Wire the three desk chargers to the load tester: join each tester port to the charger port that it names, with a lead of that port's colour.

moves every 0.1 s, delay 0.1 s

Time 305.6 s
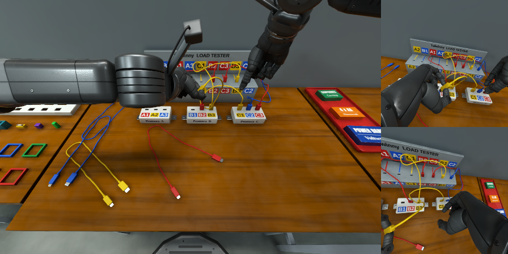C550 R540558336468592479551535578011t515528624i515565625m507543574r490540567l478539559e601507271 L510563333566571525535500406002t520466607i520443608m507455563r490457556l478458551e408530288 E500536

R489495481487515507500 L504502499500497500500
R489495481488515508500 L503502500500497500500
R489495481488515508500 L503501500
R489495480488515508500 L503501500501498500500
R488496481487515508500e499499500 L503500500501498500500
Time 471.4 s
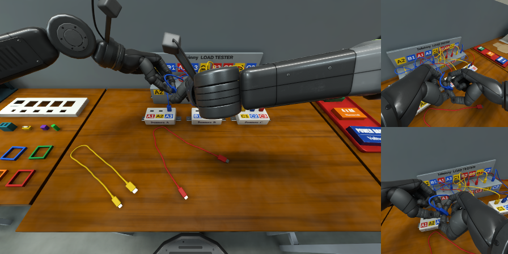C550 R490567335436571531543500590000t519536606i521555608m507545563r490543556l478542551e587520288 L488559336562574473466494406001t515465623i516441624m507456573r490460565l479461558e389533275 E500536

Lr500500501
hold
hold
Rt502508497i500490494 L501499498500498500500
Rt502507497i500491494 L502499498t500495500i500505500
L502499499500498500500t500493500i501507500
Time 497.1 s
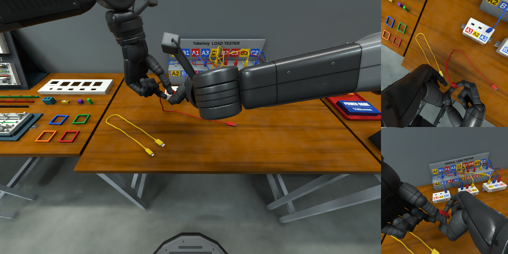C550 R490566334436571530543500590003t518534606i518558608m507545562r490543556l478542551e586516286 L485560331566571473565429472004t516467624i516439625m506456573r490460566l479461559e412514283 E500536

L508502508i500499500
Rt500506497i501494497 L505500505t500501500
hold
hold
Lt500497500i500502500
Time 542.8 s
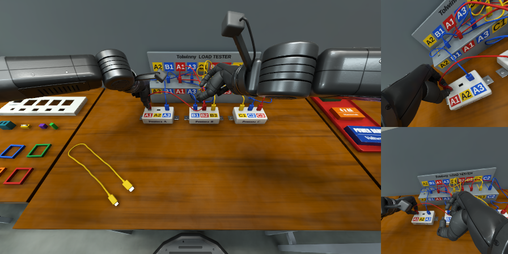C550 R507560332431571517524500597015t517526607i517568608m507544574r490540566l479539560e609523275 L460591355500600502504502400000t516461624i516444625m507455564r490457556l478458552e399529282 E500536

L499504498
L499506498
L500508498
L499510498499499500500
L499513498
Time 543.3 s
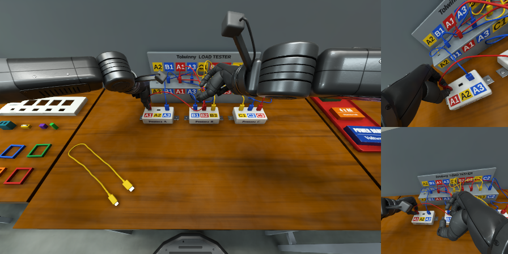C550 R507560333431571517524500597015t517526607i517568608m507544574r490540566l479539560e609523275 L460592356500600502504502400000t515461624i516444625m507455563r490458556l478458551e398529283 E500536

L499514498
L499511498
hold
hold
L499507498t502477490i504523489r500499500
L499502498t502480492i504520492
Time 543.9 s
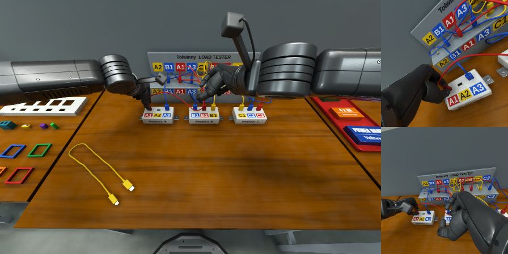C549 R507560333431571517524500597015t517526607i517568608m507544574r490540566l479539560e609523275 L460593356500600503505503400000t515461624i516444625m507455563r490458556l478458551e398530283 E500536

L500499499t502483493i503517493e502496500
L500496499t502485494i503516494
L500495499t502486495i503515494
Lt501486495i502514495
Lt501487496i502513495
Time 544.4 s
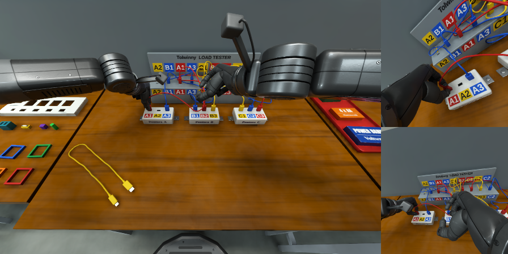C549 R507561333431571517523500597015t517526607i517568608m507544574r490540566l479539560e609523275 L460593355500600501505501400000t515462624i517444625m507455563r490457556l478458551e399529283 E500536

hold
Lt501487496
L500497498t500494498i500506498
L500499499t500500499i499500500
Lt500501500i499499500
L500500499t500502500i500499500
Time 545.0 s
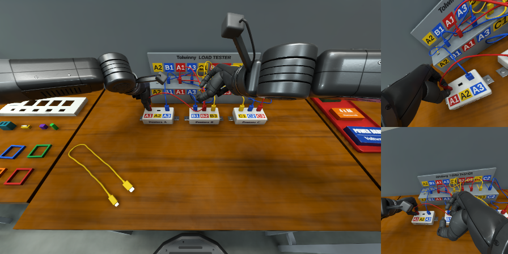C550 R507561332431571517524500597015t517526607i517568608m507544574r490540566l479539560e609523274 L460593355500600501505501400000t515463624i516443626m507455563r490457556l478458551e399529282 E500536

Lt500502500i500498500
Lt500502500i500497500
R500499499500500499500 L500496499t500506500i499494500m500501504r500502504l500502503
R500499497499501497500 L500488499r500501503l500501503
R501499496498502496500 L500478499m500501508r500502507l501502506
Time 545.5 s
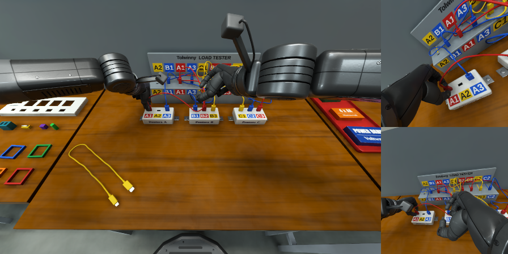C549 R507561333432571517523500597015t517526607i517568608m507544574r490540566l479539560e609523275 L460593355500600501505501400005t515467624i516439626m507456563r490457557l478458551e399529283 E500536

R501499494497504494500 L500470499r500500504l500500504
R501499493497505493500 L500461499r500500504l500500503e502483494
R500499492496505491500e486482501 L499452498m499500502r500500502l500500502e503479494
R501499492496505491500 L498447495498497499500m499500502r500500502e503479492
R501499492495505490500 L495449490495493497500m500500502e502482492
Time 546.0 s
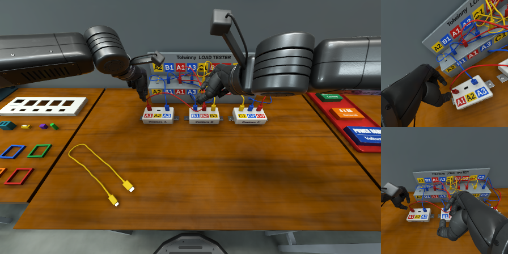C550 R508561330440578517529502596015t517526607i517568608m507544574r490540566l479539560e605517275 L460578355500600501505501400010t515471624i515435626m507457571r490459563l478460557e399523280 E500536

R501500492495506490500 L491460485492489495500m500500502r500501501l501500501e501486493
R501500492495506490500 L489475482490486493500r500501501e498489492
R501500493496506490500 L487489481489484493500
R501499493496506490500 L487494480489483493500r500500501l500501501
R501500492495506490500 L487495479489483493500r500500501
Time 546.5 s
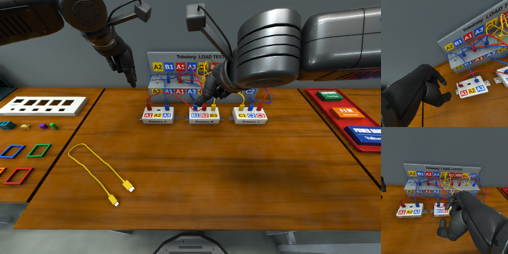C550 R509561327455588515539504592015t517526607i517568608m507544574r490540566l479539560e597509276 L456561348509599490522488403010t515471624i515435626m506457574r490460565l479460559e398516276 E500536

R501500492495506490500 L487495479489484492500
R501500492495505490500 L487494479489484492500
R502500492495505490500 L487494480489484493500
R502500493495506490500 L487495479488484493500
R502500493496506490500 L487495479488484493500
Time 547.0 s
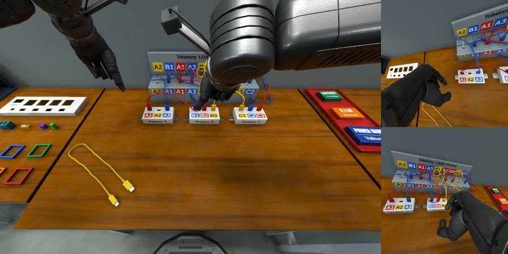C550 R510562323471595511548504588015t517526607i517568608m507544574r490540566l479539560e588504277 L451559338526594477544467417010t515471624i515435626m506457574r490460566l478461560e394516272 E500536

R501500493496506490500 L487495479488484492500
R501500492495506490500 L487495479489484492500
R501500492495506491500 L487495478489483492500e489501488
R502500493496505491500 L487495478489483493500
R502500494497505492500 L488495478489484493500
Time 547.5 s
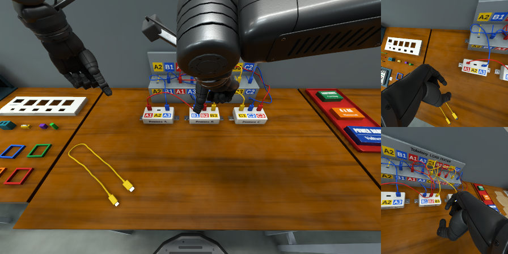C550 R511563320488599506557502582015t517526607i517568608m507544574r490540566l479539560e579500278 L445557328545584470558446439010t515471624i515435626m506457574r490460566l478461560e389518267 E500536

R502500495497504493500e484495500 L489495479489485493500
R502500495497503495500e487496500 L490496481490486493500
R502500496498502496500 L491496483491488495500
R501499497499502497500 L494497488494492496500
L497498493
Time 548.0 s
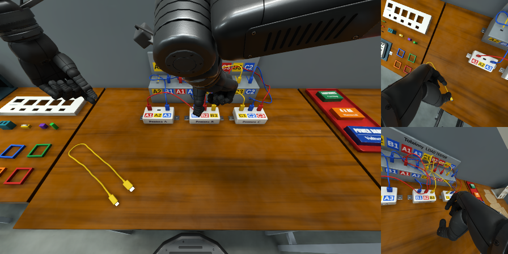C550 R512563318499600501562500578015t517526607i517568608m507544574r490540566l479539560e573498278 L440555319562573470564431465010t515471624i515435626m506457574r490460566l478461560e383520261 E500536

L500499498
hold
hold
hold
R501499499
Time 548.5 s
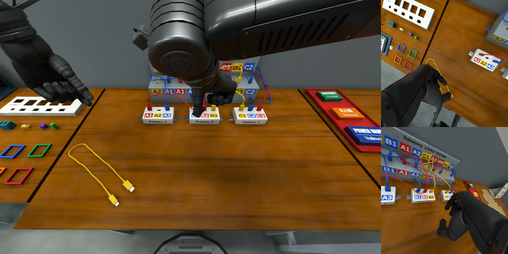C550 R512563318500600501563499578015t517526607i517568608m507544574r490540566l479539560e571498278 L439555318564571470563429469010t515471624i515435626m506457574r490460566l478461560e382521260 E500536

B497505500
B490513500
B483524500
B476533500
B470541500
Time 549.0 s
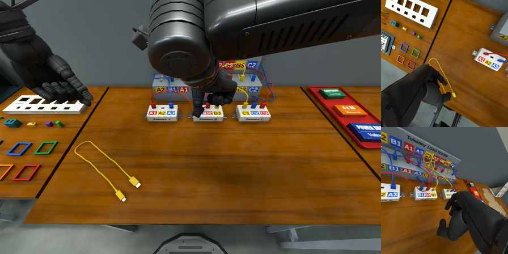C550 R512563317500600501563500578015t517526607i517568608m507544574r490540566l479539560e572498278 L439554317563571470564430469010t515471624i515435626m506457574r490460566l478461560e382521260 E500536

B465547500
B462552500
B461555499
B460555499
B460554500
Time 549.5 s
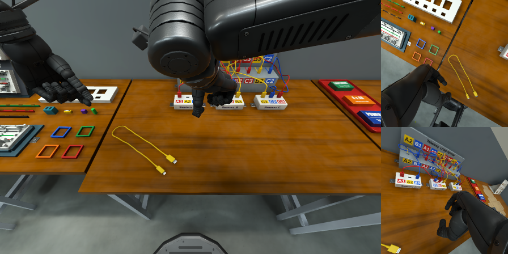C550 R512563318500600501563499578015t517526607i517568608m507544574r490540566l479539560e574498280 L439555318564571470563429469010t515471624i515435626m506457574r490460566l478461560e385521262 E500536

B462551500
B466548500
B471541500
B476533500
B482524500
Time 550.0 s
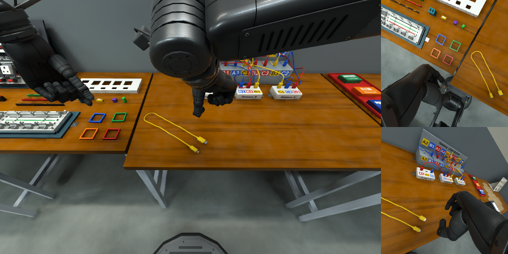C549 R513563318501600501563499578015t517526607i517568608m507544574r490540566l479539560e574498280 L439555318564571470563429469010t515471624i515435626m506457574r490460566l478461560e385521262 E500536

B489515500
hold
hold
hold
hold
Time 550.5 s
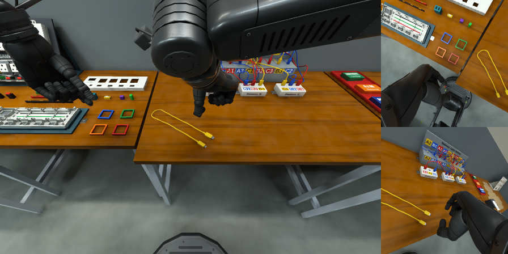C550 R513563318500600501563499578015t517526607i517568608m507544574r490540566l479539560e572498278 L440555318564571470563429469010t515471624i515435626m506457574r490460566l478461560e382521260 E500536

hold
R499498497500500500500
hold
hold
R501510499t501501499i500498499
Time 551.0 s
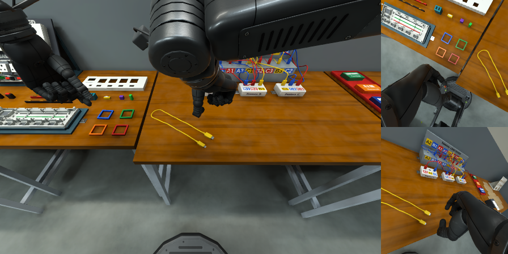C549 R512563318500600500563499578015t517526607i517568608m507544574r490540566l479539560e571498278 L439555318564571470563429469010t515471624i515435626m506457574r490460566l478461560e382521260 E500536

R501521499
R500535499t501505498i501495498m500500499r500500498l500500499 L502499499
R501543500t500501500i500499500m499500500r500500499l501500500
R501548500t500504499i500496499m500500499r500500499l500500499e491519516 L502498500
R501548500t500500501i500501501m500500501r500500501l500500501e491520516 L502498500
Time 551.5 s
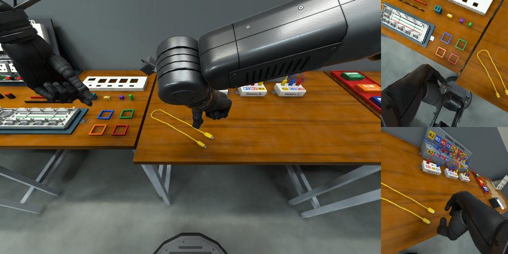C550 R512577318500600500563500578011t518529606i518565607m506544574r490540565l479539559e570503283 L439555318564571470563429469010t515471624i515435626m506457574r490460566l478461560e382521260 E500536

R501544499e489519514
R501540499e492518513 L502499499499499500500
R501531499t500499500e494517511
R501522499e498519511
R501512499e502517509
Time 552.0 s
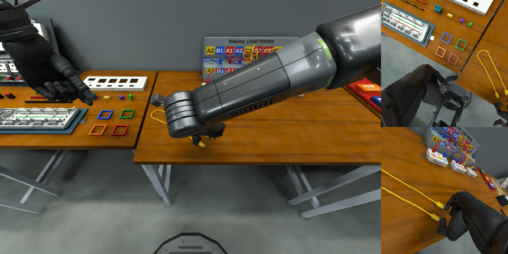C550 R512597318500600500563500578011t518529606i518565608m506544574r490540566l479539560e566511289 L440555318564570470564429470010t515471624i515435626m506457574r490460566l478461560e383520260 E500536

R501505499e503515507
hold
hold
hold
hold
hold
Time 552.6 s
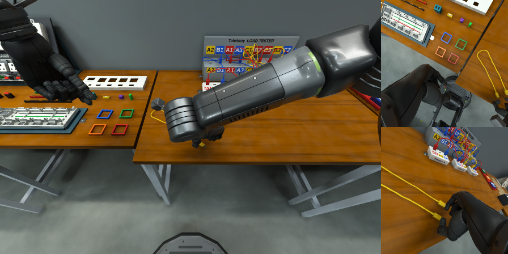C550 R512599318500600500563499578011t518529606i518565608m506544574r490540566l479539560e567516291 L440554318564570470564429470010t515471624i515435626m506457574r490460566l478461560e383520260 E500536

R501508500499500501500
R500517500
R500521500e499520509 Le500501501
R500518500e501522509
R501514499e502519507
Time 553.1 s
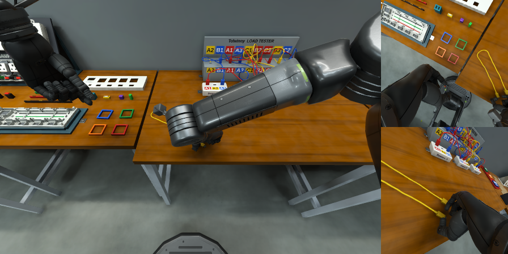C550 R512605318500600499563501578011t518529606i518565608m506544574r490540566l479539560e567520293 L440555318564570470564429470010t515471624i515435626m506457574r490460566l478461560e383521260 E500536

R501512499e500514505
R501506499
R501503499
hold
Rt500503500i500498501
Rt500505500i500496501
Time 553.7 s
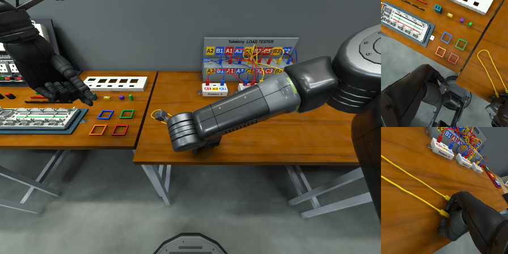C549 R512609318500600500563500578011t517529606i518565607m506544574r490540566l479539560e567526296 L440555318564570470564429470010t515471624i515435626m506457574r490460566l478461560e382521261 E500536

hold
Ri500496500
Rt500502500i500496500
Ri500496500
Rt500502500i500496501
Rt500500499i500499500
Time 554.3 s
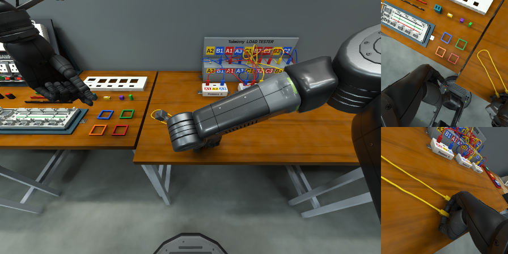C549 R512609319500600500563500578003t517534606i518560607m506544574r490540566l479539560e567526296 L440555318564570470564429470010t515471624i515435626m506457574r490460566l478461560e382521261 E500536

Rt501504498i501496498m500500497r500500497l500500498
Rt501507496i501493496l501500497
Rt501508496i501492496m500500497r500500497
R500496498t501509496i502491496m500500497r500500497l501501497
R501491498m500500497r500500497
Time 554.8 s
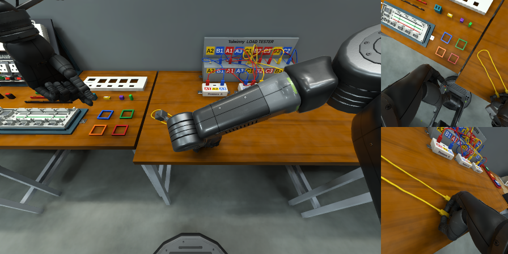C549 R512609318500600500563500578002t518535606i518559607m507544571r490540563l479539557e567526296 L440555318564570470564429470010t515471624i515435626m506457574r490460566l478461560e382521261 E500536

R501483499m500500497r500500497l500500498
R501476500m500500497r500500497l500500498
R499466501501499502500i501491495m500500497l500500498
R496459503503499505500m500500497r500501497l500501498 L503499499
R492459507506497510500e516481489 L513499500
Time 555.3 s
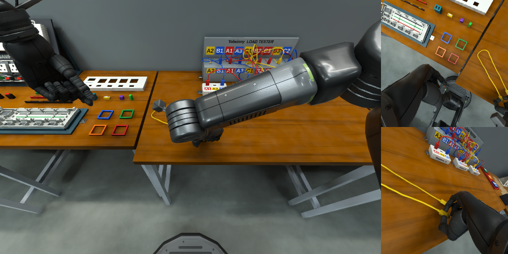C550 R512599319498600500562501578002t518535606i519559607m507544566r490540559l479540553e569522294 L440555318564570470564429470010t515471624i515435626m506457574r490460566l478461560e383521261 E500536

R488466510509496514500m500500497l500501498 L525499501
R485471513511494517500m500501498r500501499 L540498502
R484474514511494518500 L549499503500500501500
R485474514511494518500 L555499504e529487524
R485475514511495518500r499501499l500501499 L556500504e532485523
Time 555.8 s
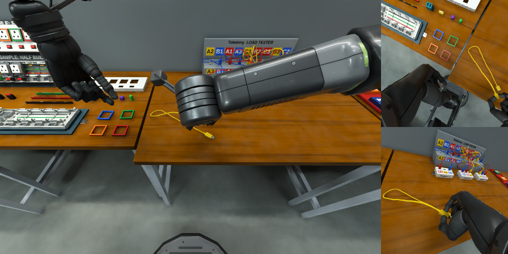C549 R504584325474595514556503583002t518535606i519559607m507545563r490542557l478541551e578517290 L455555320564571469564429470010t515471624i515435626m506457574r490460566l478461560e388518267 E500536

R484475513511494518500 L553500506501500500500
R483474514512494518500 L548502509
R484476513511495517500e514506498 L540506513
R485478513510495516500e511507499 L533508517
R488481510508496513500 L524509516
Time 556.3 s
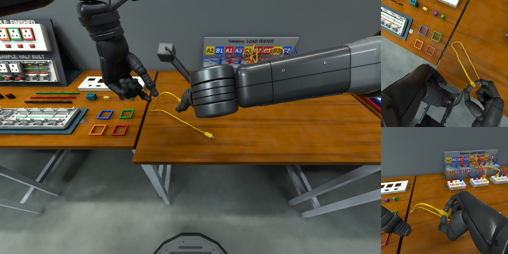C550 R495571332447580527547502588002t518535606i519559607m507545563r490543556l478542551e585519288 L478556324563571469564430469010t515471624i515435626m506457574r490460566l478461560e403512277 E500536

R491485507507497510500 L517506513
R495491503504498507500 L510504507
R497496501 L504501503
R499498500
R500499499501500500500 L500499499
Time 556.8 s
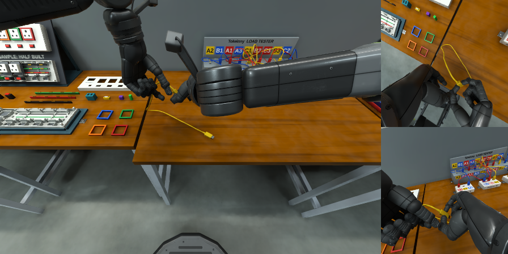C550 R491567335436571530543501590002t518535606i519559607m507545563r490543556l478542551e588522288 L484559329563571470564430469010t515471624i515435626m506457574r490460566l478461560e411514282 E500536

R500499499
hold
hold
hold
hold
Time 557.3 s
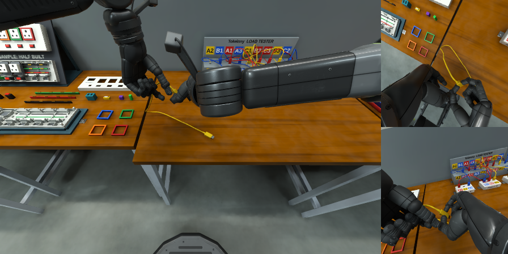C550 R491567336436571530543500590002t518535606i519559607m507545563r490543556l478542551e588522288 L484559329563571470564430469010t515471624i515435626m506457574r490460566l478461560e411514282 E500536

hold
L505501505499500499500t500499500i500502500
Rt500507497i501492496r500501500 L509503511499500498500
Rt501507497 L512504514498500498500
Ri501493496 L511503513499499498500
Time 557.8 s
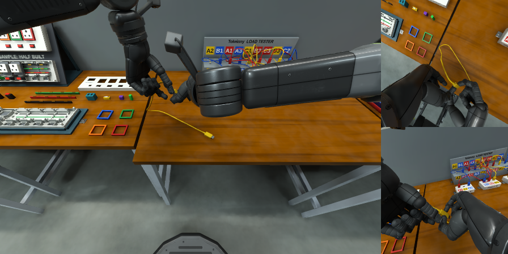C550 R491567336436571530543500590002t518535606i518559607m507545563r490543556l478542551e588522288 L486560332565570469563428470008t515470624i515436626m506457574r490460566l478461560e413515284 E500536

Rt501506497 L510503510
L508503507
L505501504
hold
Ri501494497
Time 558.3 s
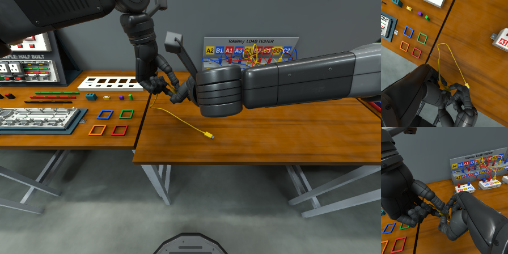C550 R491567336436571530543500590002t518535606i518559607m507545563r490543556l478542550e588522288 L490562336566569469562427471008t515470624i515437626m506457574r490460566l478461560e418516287 E500536

Lt500498500i501504500
Lt500496500i501506500
Lt500496500i501507500
Lt500496500i501507500
Lt500496500i500504500
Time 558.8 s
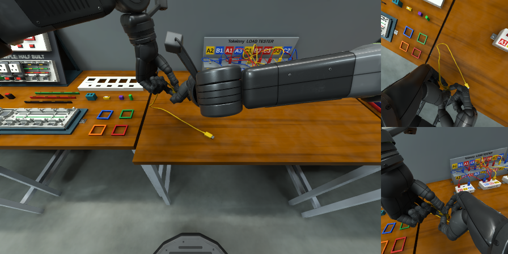C550 R491566336436571530543500590002t518535606i518559607m507545563r490543556l478542550e588522288 L489562336566569469562427471002t515466624i516442626m506457574r490460566l478461560e418516287 E500536

Lt500496500i500501499
R500499499 Lt500499500i501505499
Lt500494498i501511497r500500499l500500499
Lt501490496i502516495m500500497r500500497l501500497
Lt501487496i503517494
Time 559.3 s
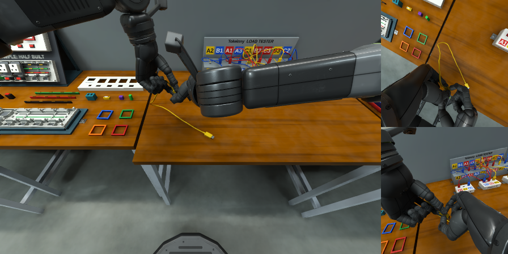C550 R491566336436570530543500590002t518535606i518559607m507545563r490543556l478542550e588522288 L489562336566569469562427471000t515464624i516444627m506457574r490460566l478461559e418516287 E500536

Rt500504498i501495497 Lm500500497r500500497l501499497
Rt500501499i500498499 Lm500500497r500500497l501499497
Rt500499500i500501500 Li502516494m500500497r500500497
Rt500499500 Lm500500497r500500497l500500498
Rt500498500i500502500 Lm500500497r500500497l500500498
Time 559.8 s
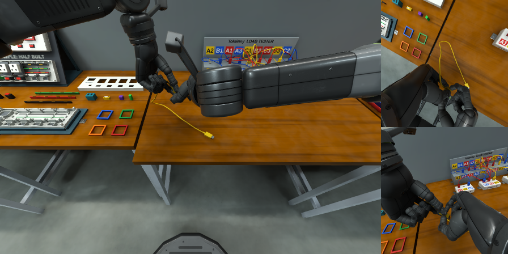C550 R491566336436571531543500590004t518534606i518559607m507545563r490543556l478542550e588522288 L489562336566569469562427471000t515464624i518445626m506457568r490460561l479460555e418516287 E500536

Rt500497501i500503500
Rt500494501i499507500m500500502r500499501l500499501 Lm500500497r500499498l500499498
Rt499494500i499507500m500499505r500500503l501497503
Rm500500506r500499504l500499504
Rm500500506r500497505l501498504 Li501516494m500499498r499499499l500499499
